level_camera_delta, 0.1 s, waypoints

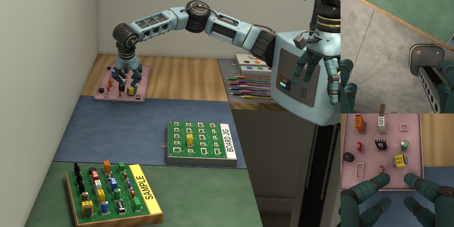R -126 664 1794, 2 88 47, 100 -1 -2, 17, tips 19 -17 131, 19 17 131, -19 17 131, -19 -17 131. L 355 401 1083, 0 100 0, -44 0 90, 112, tips 19 66 131, 19 -66 131, -19 -66 131, -19 66 131. Base. Camera 755, 2 40 91, 100 -5 0

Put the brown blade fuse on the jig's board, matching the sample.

R467524558502500501501t500501500i500499500m500500500r500500499 L500500500 B500500501
